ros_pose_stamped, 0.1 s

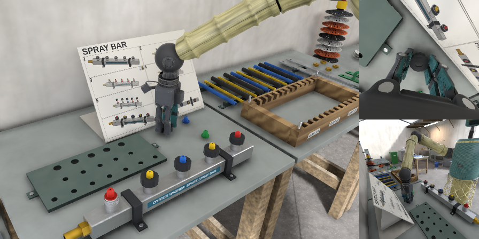R 860 -175 35, 0 0 -100, 29 -96 0, 39. Base. Camera 273 530 613, 52 -68 -52, -77 -63 6
pose: {position: {x: 0.8601, y: -0.1745, z: 0.0347}, orientation: {x: -0.989, y: -0.145, z: 0.001, w: 0.001}}
gripper: {position: 0.0394}
base: {forward: 0.0000, left: 0.0000, turn_left: 0.000}

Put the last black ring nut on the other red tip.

pose: {position: {x: 0.8436, y: -0.1441, z: 0.0583}, orientation: {x: -0.959, y: -0.282, z: 0.001, w: 0.001}}
gripper: {position: 0.0275}
